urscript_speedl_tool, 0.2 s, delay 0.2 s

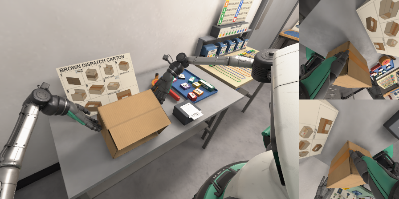R 21 455 577, -83 8 -55, 9 100 1, 29, tips 55 104 75, 27 143 97, 5 153 103, -17 145 97, -40 122 85. L -169 451 452, 83 8 55, 6 -100 6, 30, tips 55 -104 74, 27 -144 97, 4 -153 102, -17 -145 98, -39 -123 85. Base. Camera 692, 5 66 75, 100 -7 0

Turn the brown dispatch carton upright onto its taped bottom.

speedl(in_tool([0.051, 0.064, -0.011, 0.01, -0.03, 0.31]), a=5) # right
rq_move(188) # right
set_thumb([0.000, 0.000, 0.000]) # right
set_index([0.000, 0.000, 0.000]) # right
set_middle([0.000, 0.000, 0.000]) # right
set_ring([0.000, 0.000, 0.000]) # right
set_little([0.000, 0.000, 0.000]) # right
speedl(in_tool([0.046, -0.067, -0.006, -0.01, 0.00, -0.30]), a=5) # left
rq_move(187) # left
set_thumb([0.000, 0.000, 0.000]) # left
set_index([0.000, 0.000, 0.000]) # left
set_middle([0.000, 0.000, 0.000]) # left
set_ring([0.000, 0.000, 0.000]) # left
set_little([0.000, 0.000, 0.000]) # left
set_base([0.000, 0.000, 0.00])
